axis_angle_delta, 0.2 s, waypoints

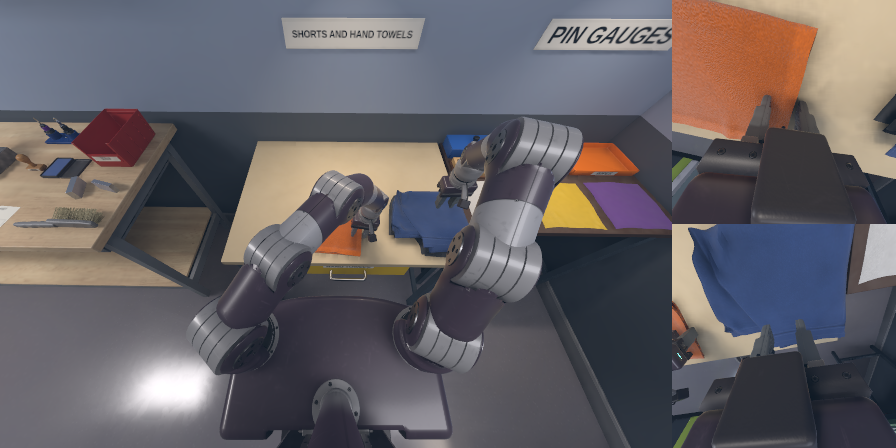R 481 -377 974, 8 -5 -100, 0 -100 5, 33. L 451 -92 819, 2 15 -99, -8 -99 -15, 36. Base. Head 0 58. Camera 12 -3 1592, 53 0 -85, 0 -100 0

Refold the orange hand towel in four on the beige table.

right position: 0.1 0.0 0.0; rotation: 0.41 -0.03 0.91 0.7
left position: 0.0 0.0 -0.2; rotation: -0.83 0.23 0.51 0.7
base: 0.0 0.0 0.0
head: 0.6 0.0
